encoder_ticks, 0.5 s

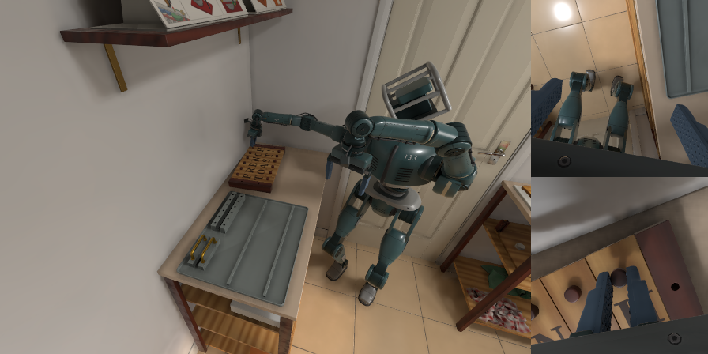R joints 114 107 -101 55 -106 85 -160, 166 -818 73, 6 -19 -98, -95 -31 0, 16. L joints 138 -9 -127 46 -28 99 -136, 480 -34 359, 0 0 -100, 0 -100 0, 110. Torso joints 361. Base. Camera 1099 212 854, -57 -56 -60, -70 72 -1
3343,3270,897,2678,839,3012,225,16,3621,1941,606,2572,1732,3172,498,110,361,0,0,2048

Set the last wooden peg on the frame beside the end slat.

3342,3270,866,2673,858,2985,226,0,3619,1937,606,2566,1732,3175,498,110,360,0,0,2048
